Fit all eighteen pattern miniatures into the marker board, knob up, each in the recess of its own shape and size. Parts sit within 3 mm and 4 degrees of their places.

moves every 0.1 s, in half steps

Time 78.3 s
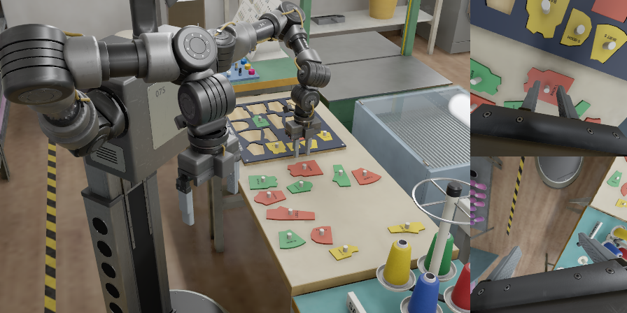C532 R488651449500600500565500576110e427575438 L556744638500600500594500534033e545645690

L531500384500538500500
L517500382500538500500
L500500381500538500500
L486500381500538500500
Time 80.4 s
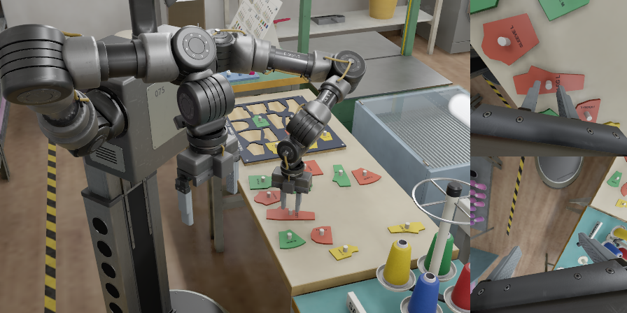C532 R488651449500600500565500576110e427575437 L540751574500600500593500464033e579657613

L500524500
L498516499
L500508500500502500468
L500504500
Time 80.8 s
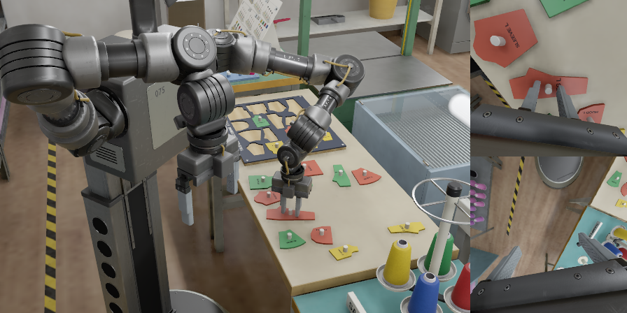C532 R488651449500600500565500576110e427575437 L540754573500600500593500464028e578660613

L500504500
hold
hold
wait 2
L499492502
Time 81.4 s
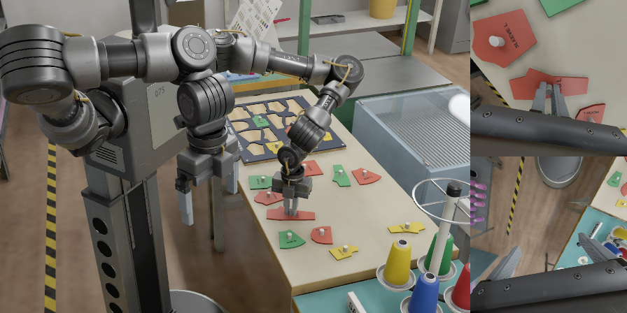C532 R488651449500600500565500576110e427575437 L540755573500600500593500464012e578660613

L501480502500498500500
L506460508500496500500
L515446521500492500500
L535446550500484500500
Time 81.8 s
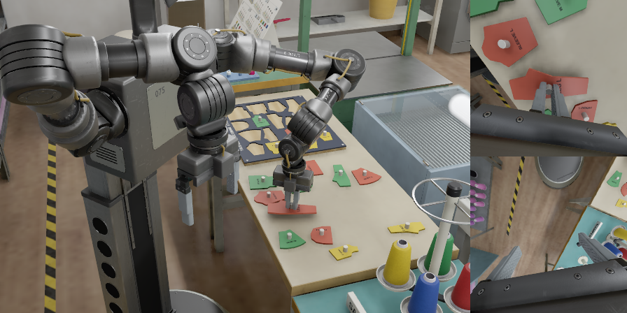C532 R488651449500600500565500576110e427575437 L541749575500600500594500465012e579655616

L552462578500474500500
L561480596499468502500e482464643
L561494602500466500500
L560498606500466500500
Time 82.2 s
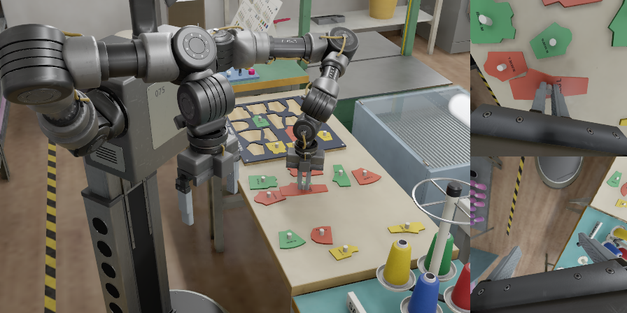C532 R488651449500600500565500576110e427575437 L552743592500600500599500485012e576648642

L556500606502464501500
L552498605500464500500
L549500609501464498500
L544500611501464498500
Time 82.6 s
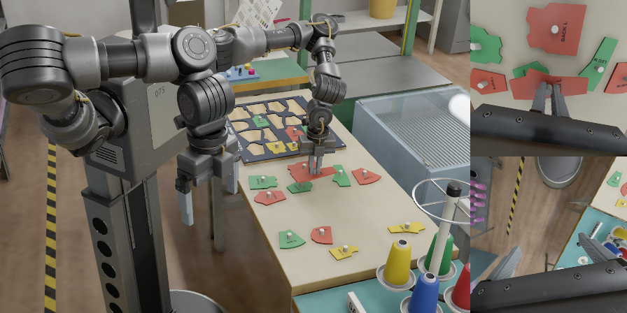C532 R488651449500600500565500576110e427575437 L563743614500600500599500510012e565646668

L541500613501464498500
L536498611500464500500
L533500614502462501500
L528500615502462501500
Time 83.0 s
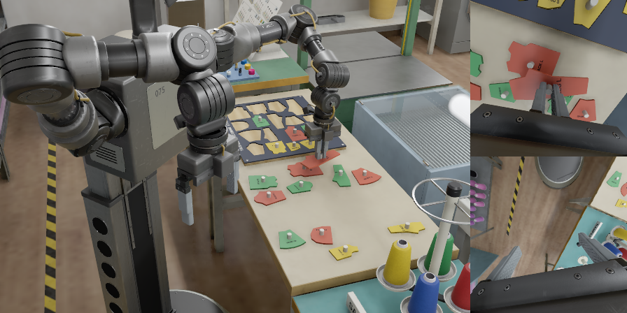C532 R488651449500600500565500576110e427575437 L571743636500600500594500535012e550644685

L524500616501462498500
L519500618501462498500
L514498619500464500500
L511498618500464500500e439500536
